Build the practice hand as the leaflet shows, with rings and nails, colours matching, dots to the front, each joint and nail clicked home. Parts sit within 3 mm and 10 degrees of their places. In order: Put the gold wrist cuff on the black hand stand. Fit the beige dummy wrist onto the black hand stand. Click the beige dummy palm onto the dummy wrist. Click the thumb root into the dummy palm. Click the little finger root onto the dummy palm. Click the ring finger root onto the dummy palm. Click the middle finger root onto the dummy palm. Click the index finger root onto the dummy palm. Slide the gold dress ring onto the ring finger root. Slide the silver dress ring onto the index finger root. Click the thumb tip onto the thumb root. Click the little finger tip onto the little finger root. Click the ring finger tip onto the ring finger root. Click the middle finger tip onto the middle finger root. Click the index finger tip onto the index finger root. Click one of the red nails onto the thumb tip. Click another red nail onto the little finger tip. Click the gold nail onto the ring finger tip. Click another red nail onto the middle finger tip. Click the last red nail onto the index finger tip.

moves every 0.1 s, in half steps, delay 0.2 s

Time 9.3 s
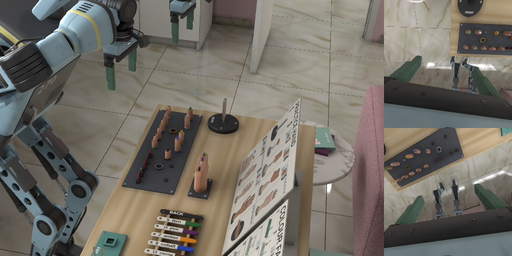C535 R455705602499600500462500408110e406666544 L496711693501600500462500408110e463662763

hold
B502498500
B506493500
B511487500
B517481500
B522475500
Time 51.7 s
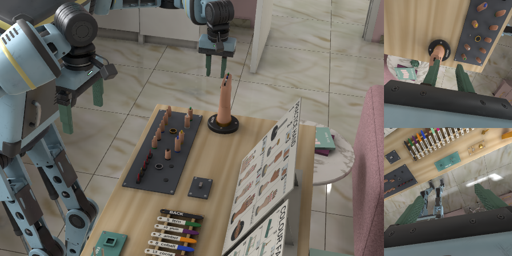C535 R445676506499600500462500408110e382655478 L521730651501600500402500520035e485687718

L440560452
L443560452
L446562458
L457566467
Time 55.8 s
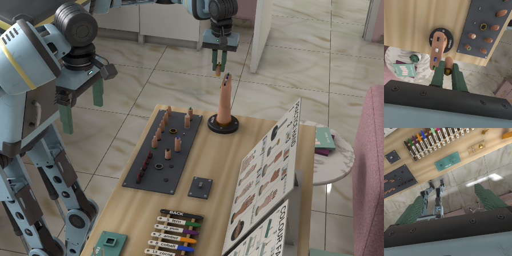C535 R445676506499600500462500408110e382655478 L530725670500600499402500520017e479681727

L526546527
L514572514
L504576504
L500562500
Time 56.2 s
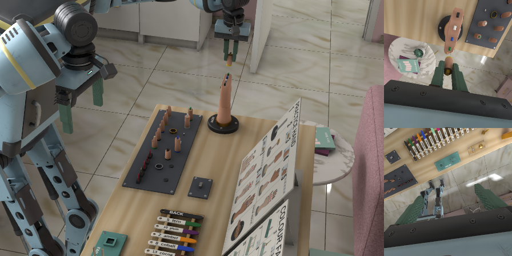C535 R445676506499600500462500408110e382655478 L538728678500600500402500520017e479683727

L499540499
L499520499
hold
L500500500
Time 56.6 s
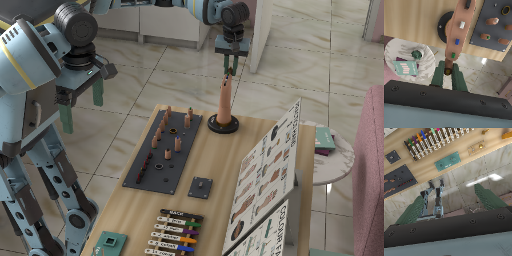C535 R445676506499600500462500408110e382655478 L538740679500600500402500520017e478686727

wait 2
L499504501500498500500
L497508503500496500500
L499510501
L500510500
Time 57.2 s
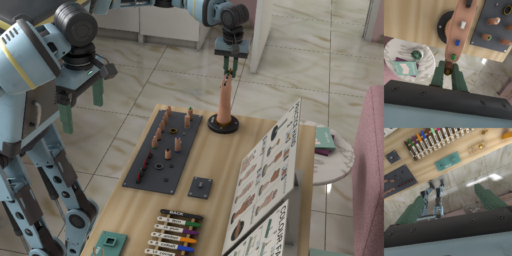C535 R445676506499600500462500408110e382655478 L538741679500600500402500519017e478686728

L500510500
L500510500
hold
L500502500
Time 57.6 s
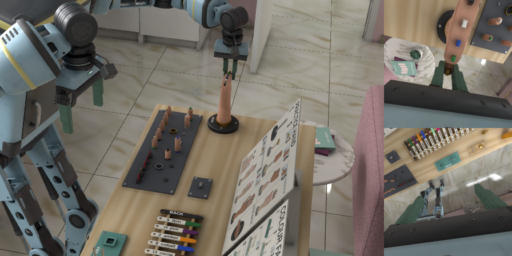C535 R445676506499600500462500408110e382655478 L538743679500600500402500518017e478687728

hold
hold
L500508500
L500516500
L500520500
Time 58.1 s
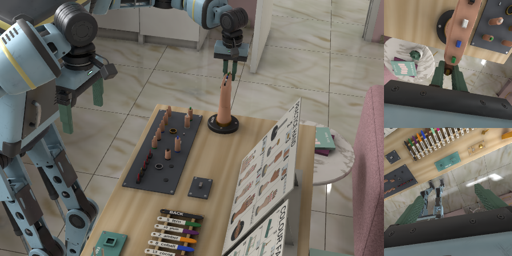C535 R445676506499600500462500408110e382655478 L538744679500600500402500518017e478687728

L500526500
L500526500
hold
hold
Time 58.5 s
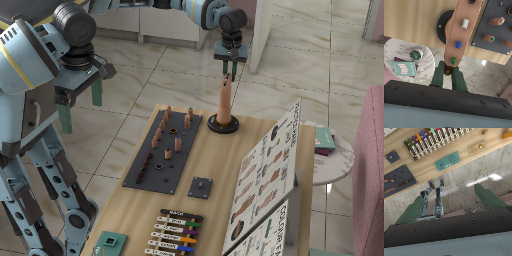C535 R445676506499600500462500408110e382655478 L537745679501600499402501518017e478688727

hold
L500510500
L500498500
L500494500
hold
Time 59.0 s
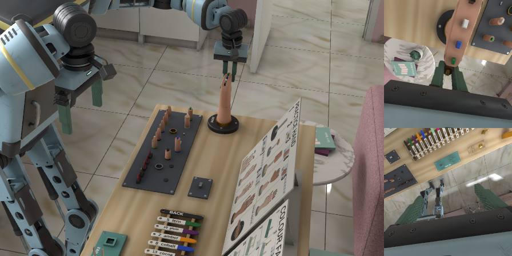C535 R445676506499600500462500408110e382655478 L537745679501600500402501518017e478688728

hold
hold
L500494500500498500517
hold
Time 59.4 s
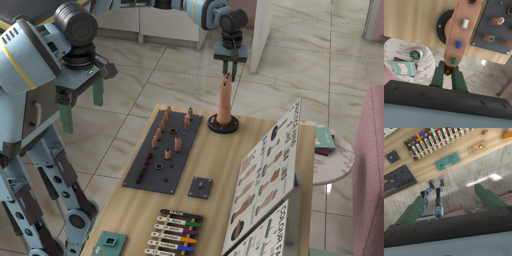C535 R445676506499600500462500408110e382655478 L537745679501600500402501518017e477688728

hold
hold
hold
hold
